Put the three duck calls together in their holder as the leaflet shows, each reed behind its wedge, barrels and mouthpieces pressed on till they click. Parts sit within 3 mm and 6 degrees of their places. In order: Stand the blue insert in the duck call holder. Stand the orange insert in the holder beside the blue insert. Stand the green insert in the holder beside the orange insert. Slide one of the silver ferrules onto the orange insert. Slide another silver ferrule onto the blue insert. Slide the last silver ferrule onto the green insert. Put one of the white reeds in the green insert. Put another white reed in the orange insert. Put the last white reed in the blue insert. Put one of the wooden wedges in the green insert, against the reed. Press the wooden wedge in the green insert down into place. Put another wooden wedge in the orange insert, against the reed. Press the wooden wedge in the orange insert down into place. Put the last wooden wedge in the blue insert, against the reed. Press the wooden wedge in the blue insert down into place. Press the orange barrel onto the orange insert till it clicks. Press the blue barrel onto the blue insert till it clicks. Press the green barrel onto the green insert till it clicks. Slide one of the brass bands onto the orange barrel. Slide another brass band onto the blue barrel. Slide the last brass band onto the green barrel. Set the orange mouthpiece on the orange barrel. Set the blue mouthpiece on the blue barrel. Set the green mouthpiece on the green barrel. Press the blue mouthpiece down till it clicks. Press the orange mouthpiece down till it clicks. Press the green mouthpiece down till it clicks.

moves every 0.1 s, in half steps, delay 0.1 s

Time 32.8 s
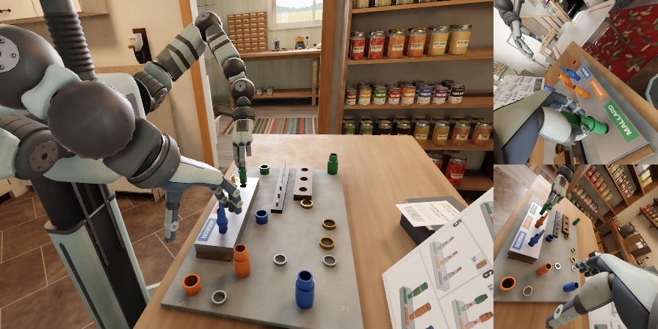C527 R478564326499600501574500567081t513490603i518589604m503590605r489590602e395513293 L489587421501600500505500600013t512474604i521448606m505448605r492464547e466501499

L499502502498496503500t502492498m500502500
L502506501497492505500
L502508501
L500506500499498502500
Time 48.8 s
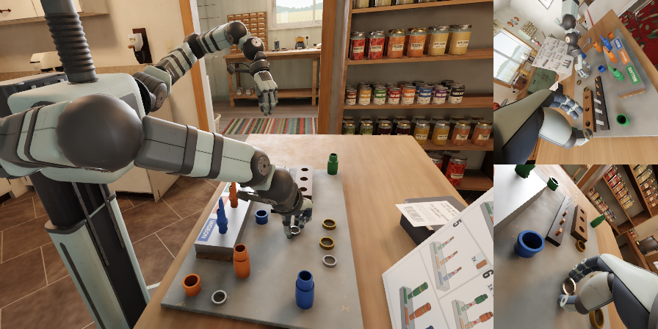C527 R519613375500600501562499579031t513517605i520560605m505561605r491534556e453527322 L509563461501600500463501593027t512481605i520441605m505441605r492466556e448515525

Rt500505500i500496500m500495500
Rt500505500i500496500
Rt500503499i500499500m500499500
R500502500501500498500t500505499m500500499r500500498
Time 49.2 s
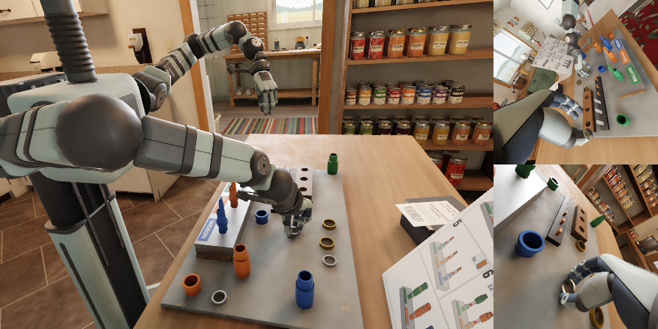C527 R518613375500600501562499579024t512519605i520556605m505555606r491534556e453527322 L509563461501600500463501593027t512481605i520441605m505441605r492466556e448515525

Rt500507499i500498500m500498499
Rr500500497
hold
hold
hold
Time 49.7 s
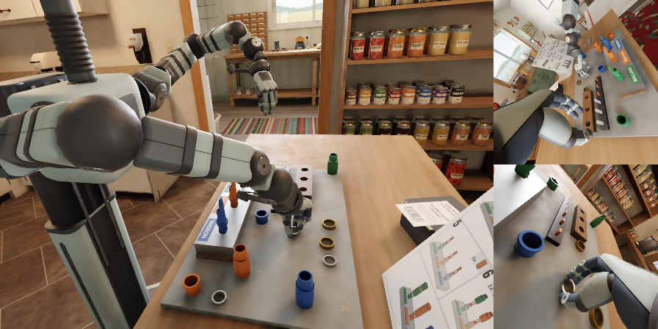C527 R519613375501600501562499579023t513519605i520555606m505555605r491534553e453527322 L509563461501600500463501593027t512481605i520441605m505441605r492466556e448515525

hold
R498484499
R496462500
R495432501e485466491
R488412504e480458490
